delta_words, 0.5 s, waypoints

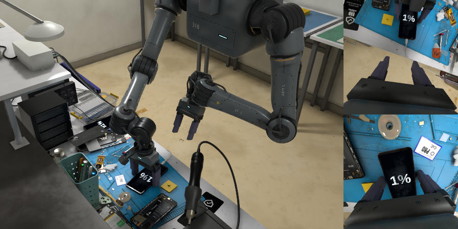R -88 894 898, 0 100 -1, -81 0 59, 88. L 49 807 1045, -30 88 -36, -77 0 64, 60. Base. Camera 910, 0 57 82, 100 -1 0

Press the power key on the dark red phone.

R right 1 away 1 tipaway 0 close 7 L right 1 up 1 away 1 tipaway 0 B500500500
